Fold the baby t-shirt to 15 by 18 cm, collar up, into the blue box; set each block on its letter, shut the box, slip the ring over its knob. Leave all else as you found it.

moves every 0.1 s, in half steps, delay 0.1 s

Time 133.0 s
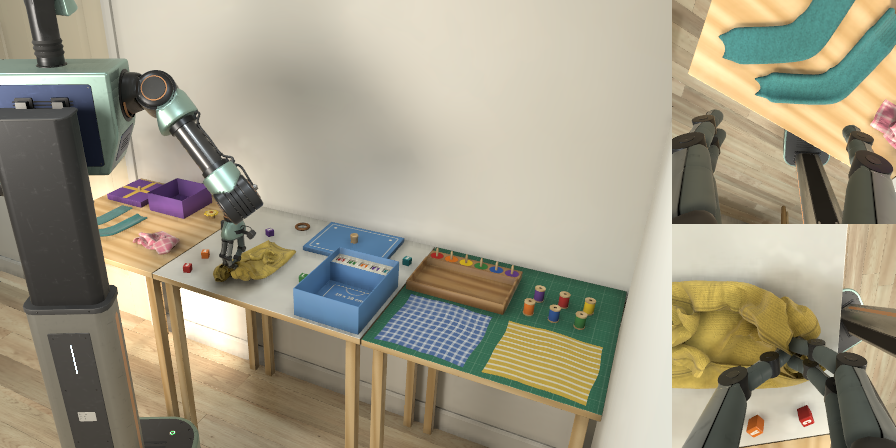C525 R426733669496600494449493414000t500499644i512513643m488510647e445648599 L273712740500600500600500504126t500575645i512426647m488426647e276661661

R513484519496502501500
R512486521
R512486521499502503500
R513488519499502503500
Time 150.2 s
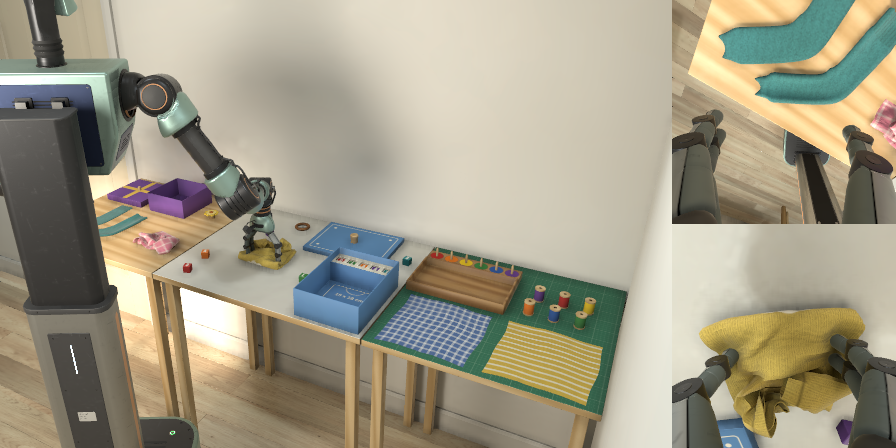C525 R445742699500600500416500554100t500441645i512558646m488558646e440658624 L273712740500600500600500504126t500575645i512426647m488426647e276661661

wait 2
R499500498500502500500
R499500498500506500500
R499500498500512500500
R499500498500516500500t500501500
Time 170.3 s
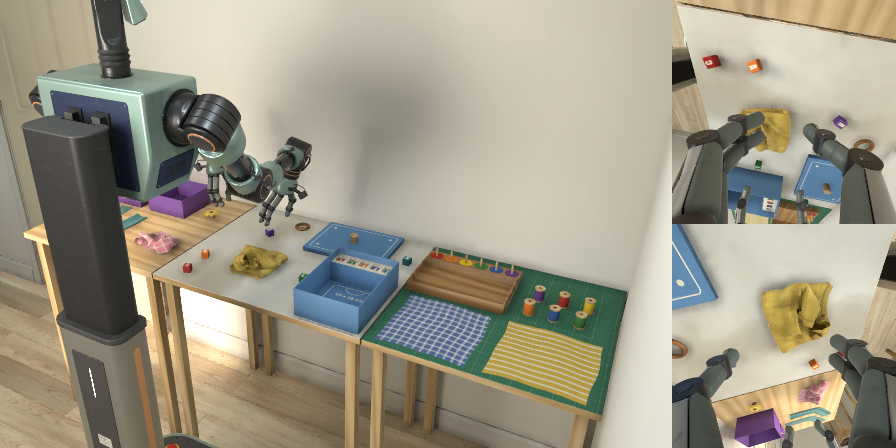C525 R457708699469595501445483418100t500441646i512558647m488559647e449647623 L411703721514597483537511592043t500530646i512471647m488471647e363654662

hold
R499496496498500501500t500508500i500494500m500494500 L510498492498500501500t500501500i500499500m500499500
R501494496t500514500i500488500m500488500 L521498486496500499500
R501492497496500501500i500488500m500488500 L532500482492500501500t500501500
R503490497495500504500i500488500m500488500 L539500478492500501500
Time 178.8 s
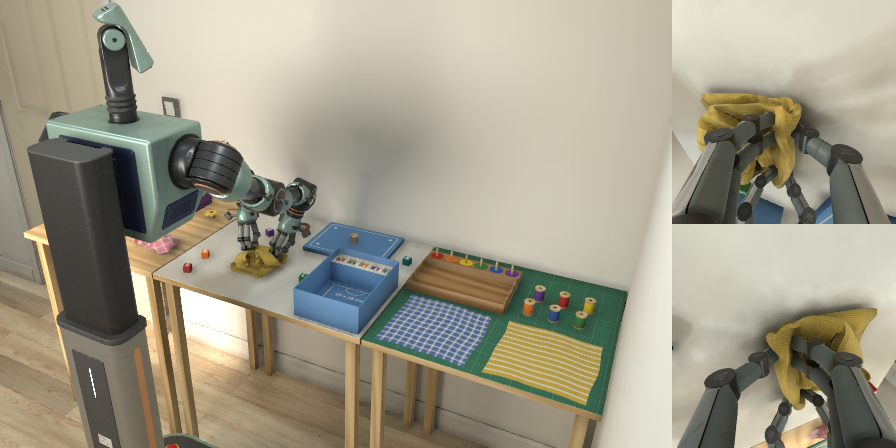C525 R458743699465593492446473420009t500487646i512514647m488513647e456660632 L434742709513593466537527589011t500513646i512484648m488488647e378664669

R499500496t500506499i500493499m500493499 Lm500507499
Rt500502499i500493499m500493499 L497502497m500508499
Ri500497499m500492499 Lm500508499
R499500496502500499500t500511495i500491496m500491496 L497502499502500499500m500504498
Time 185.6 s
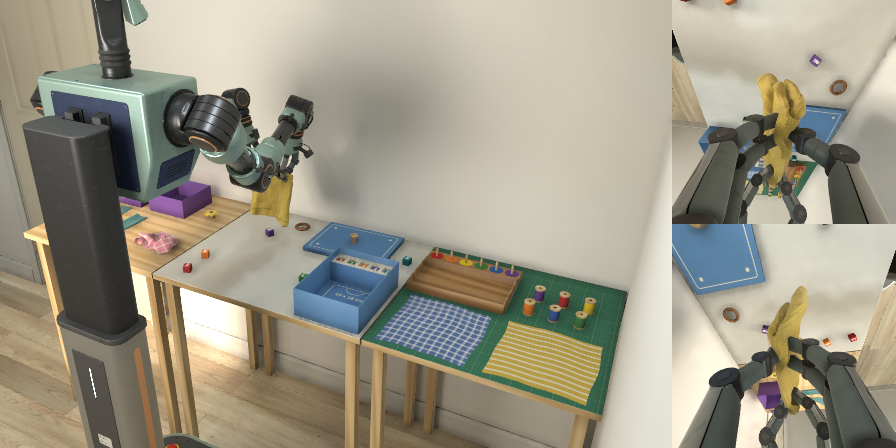C525 R464677709477596516444500417002t500490646i512509647m488509647e449642628 L441677722526596489538500592001t500509645i512489646m488493648e381641665

hold
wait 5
R497490499e503488501 L499490498e499488504
R497474499e503472501 L499474498e499472504
R499458498e503458503 L499458496e499458504
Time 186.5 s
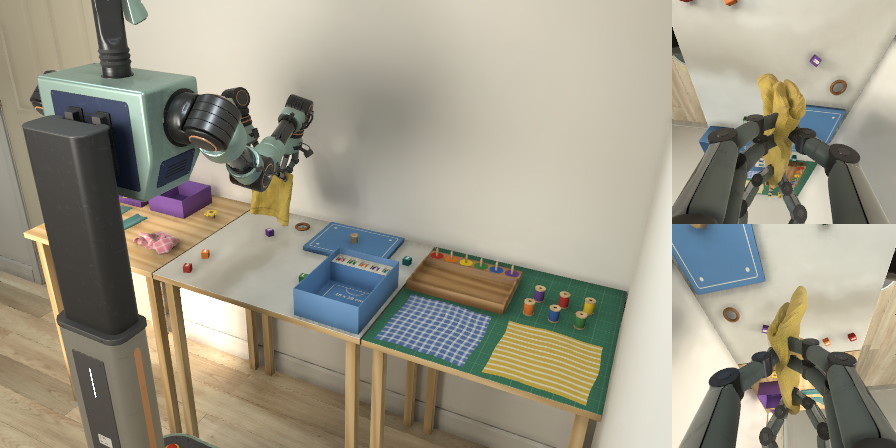C525 R464676710477596516444500417002t500490646i512509647m488509647e449641628 L441676722526596489538500592001t500509645i512489646m488493648e381640665

R499450496e503452503 L499450496e501454504
R499454496e503454503 L499454496e499454504
R499464496e503458501 L499464498e499458503
R499482498
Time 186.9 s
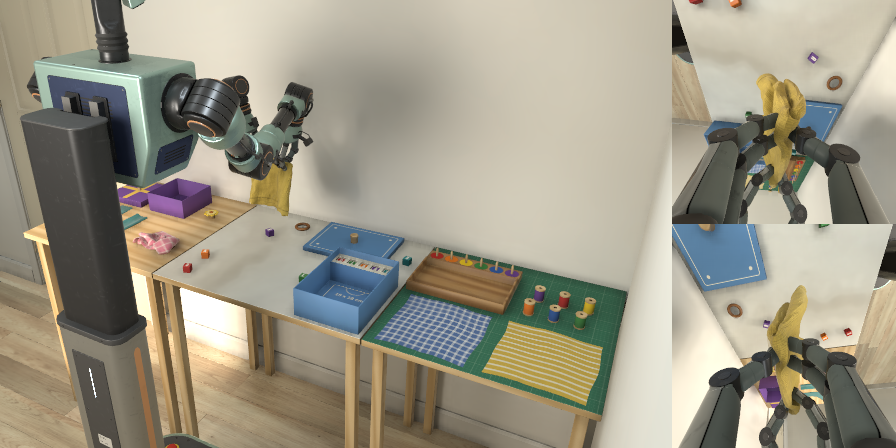C525 R464666709478596516444500417002t500490646i512509647m488509647e449633629 L441666722526596489538500592001t500509645i512489646m488493648e381632665

L497496499
hold
hold
hold
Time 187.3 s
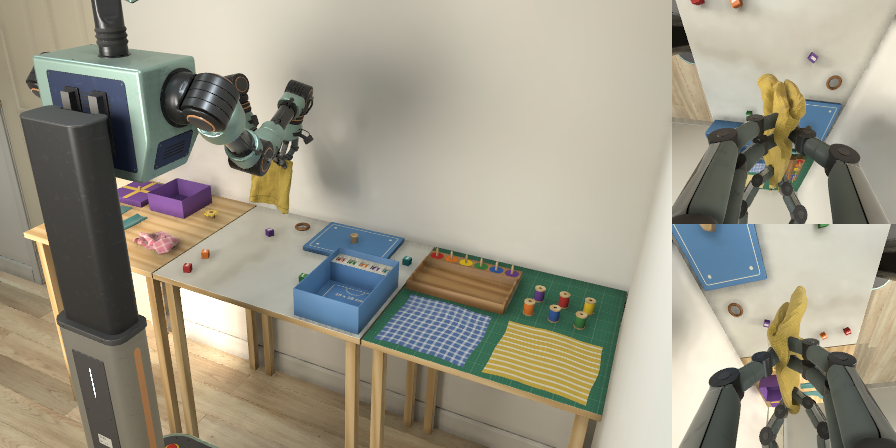C525 R464666710477596516444500417002t500490646i512509647m488509647e449630628 L441666722526596489538500592001t500509645i512489646m488493648e381629665

hold
B498495500
B494487500
B490477500
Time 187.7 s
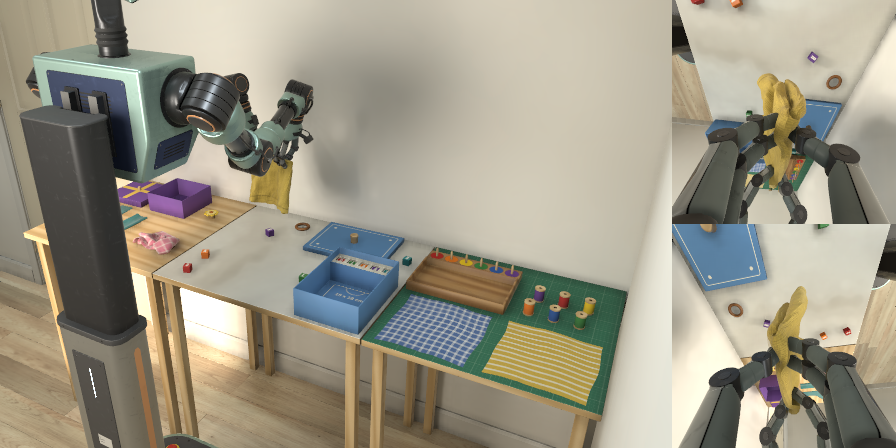C525 R465665709478596515444500417002t500490646i512509647m488509647e450630628 L441666722526596489538500592001t500509645i512489646m488493648e381630665

B486468500
B483459499
B479452499
B476445499
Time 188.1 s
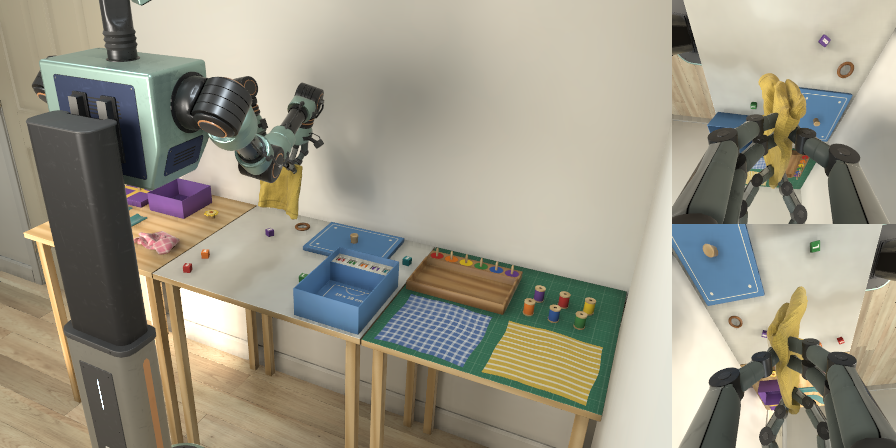C525 R475665697478596516444500417002t500490646i512509647m488509647e458631617 L451665709526596489538500592001t500509645i512489646m488493648e389630654

B474439500
B473437500
B472435499
B471434499
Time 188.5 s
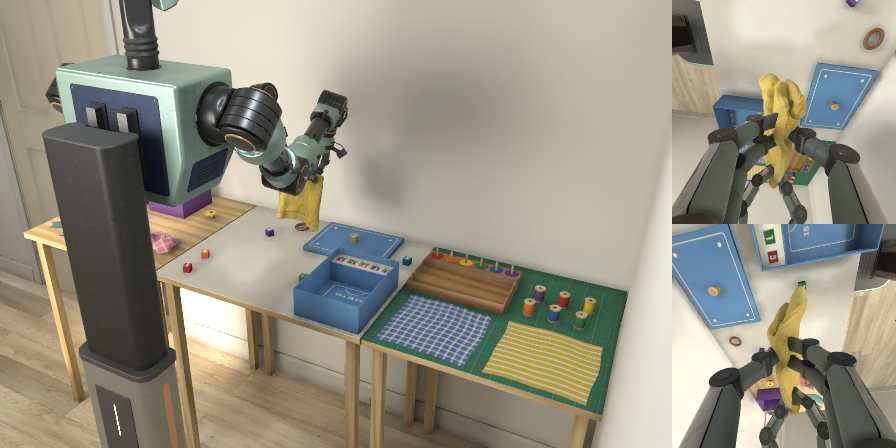C525 R489665678478596516444500417002t500490646i512509647m488509647e474630597 L466665691526596489539500592001t500509645i512489646m488493648e406630634

B472435499
B473438499
B475441499
B477446500
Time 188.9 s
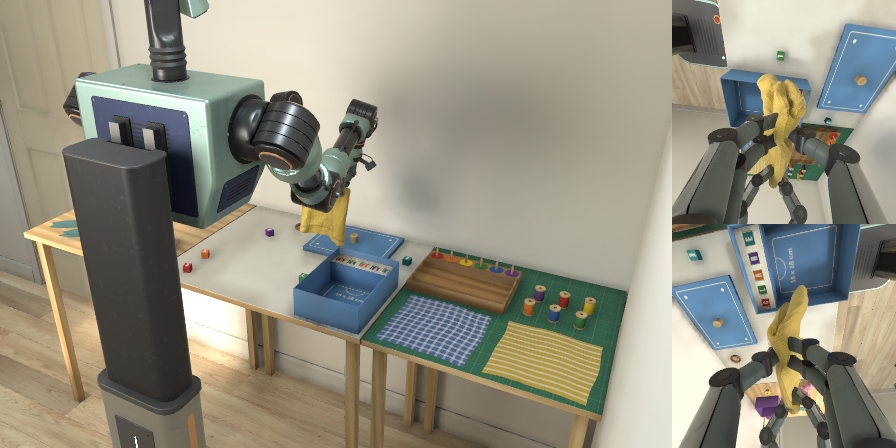C525 R511665652477596516443500418002t500490646i512509647m488509647e493630574 L487665665526596489539500592001t500509645i512489646m488493648e424630611

B479452500
B482460499
B486467499
B490477500
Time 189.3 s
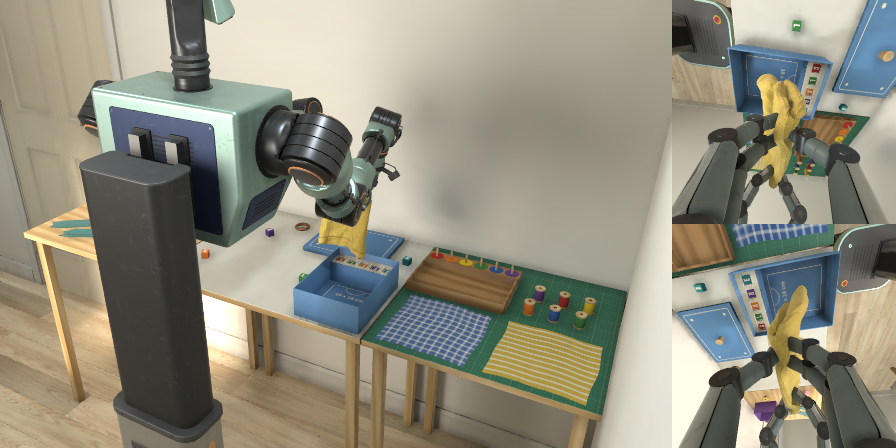C525 R524665635477596516443500418002t500490646i512509647m488509647e507630556 L501665648525596489539500592001t500509645i512489646m488493648e438629594

B494486500
hold
hold
hold
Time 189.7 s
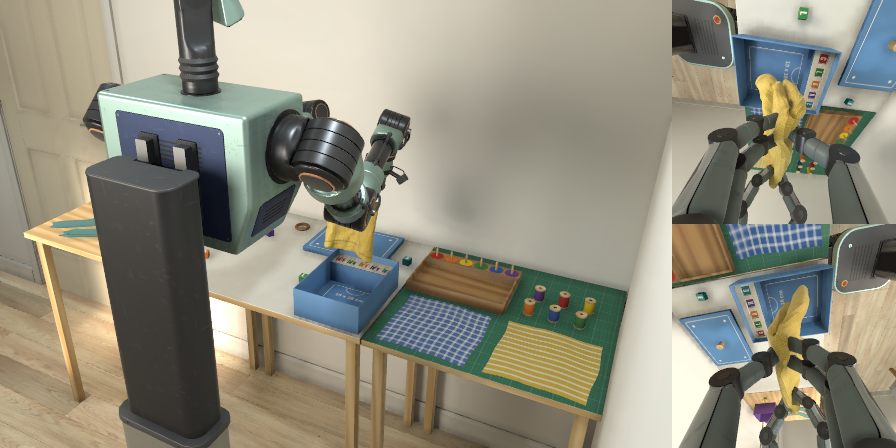C525 R527665631477596516443500418002t500490646i512509647m488509647e512630551 L504665644525596489539500592001t500509645i512489646m488493648e443629588

hold
hold
hold
hold
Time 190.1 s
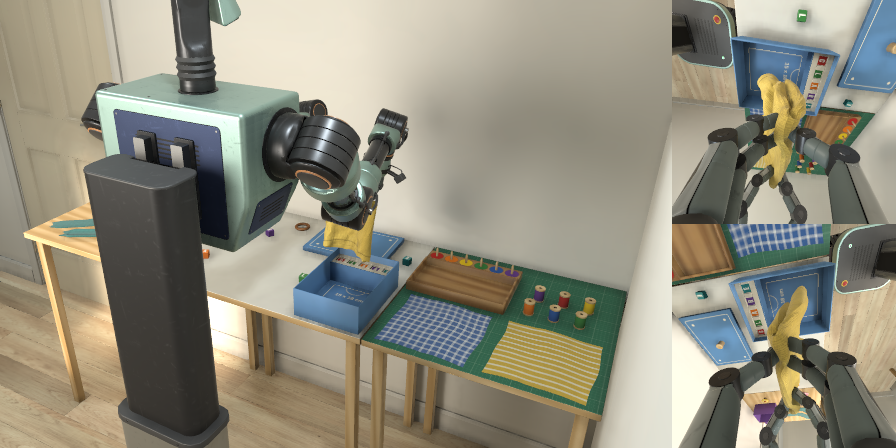C525 R527665632478596516443500418002t500490646i512509647m488509647e511630551 L503666645526596489539500592001t500509645i512489646m488493648e443630588

hold
hold
hold
hold
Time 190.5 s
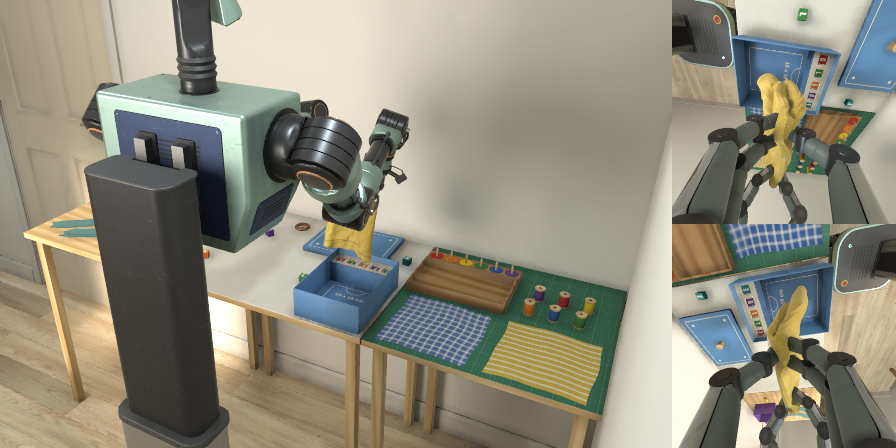C525 R527665632478596516443500418002t500490646i512509647m488509647e511630551 L503666644526596489539500592001t500509645i512489646m488493648e443629588

hold
hold
hold
hold
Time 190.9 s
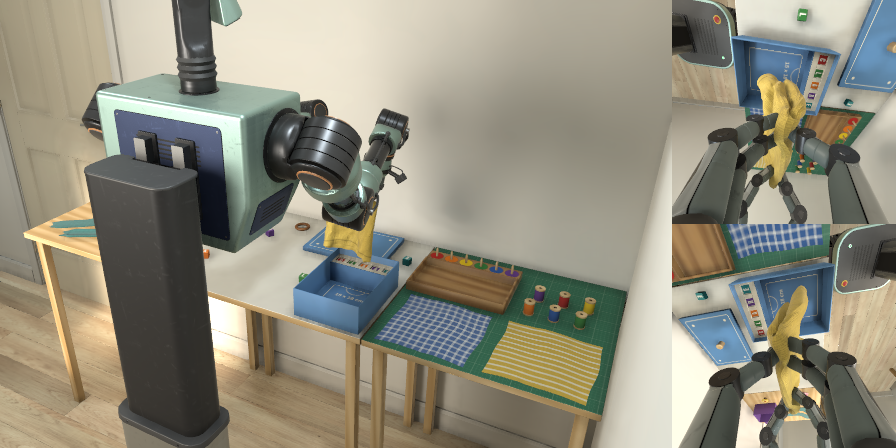C525 R527665632478596516443500418002t500490646i512509647m488509647e511630551 L503665644526596489539500592001t500509645i512489646m488493648e443630588

hold
R501496504502500499500 L501496504502500499500
R506492511506500498500 L506492511506500498500
R511488519509500495500 L509488520509500495500
R513486525511500494500 L513486525511500494500
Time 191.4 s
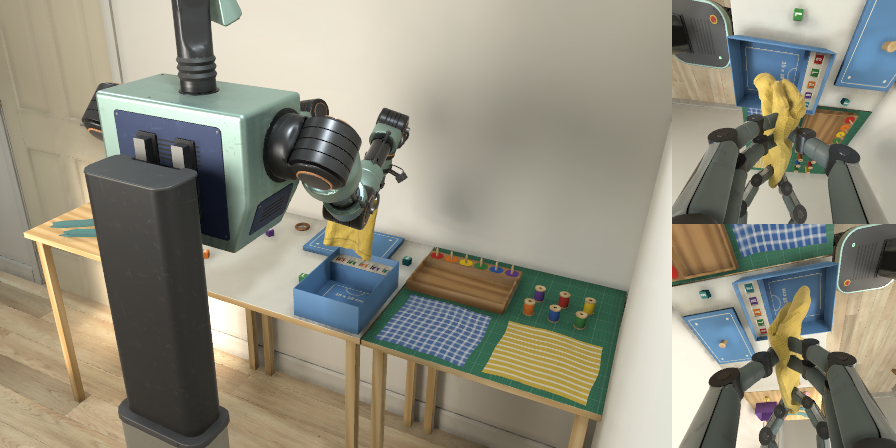C525 R528665634478596518443503418002t500489646i512509647m488509647e512630551 L504665646527596491539498592001t500509645i512490646m488493648e443629589

R513486531513500493500 L515486531513500493500
R516484534514500493500 L516484533514500493500
R516484534514500493500 L516484533514500493500
R518484534514500493500m500480490 L516484533514498491500
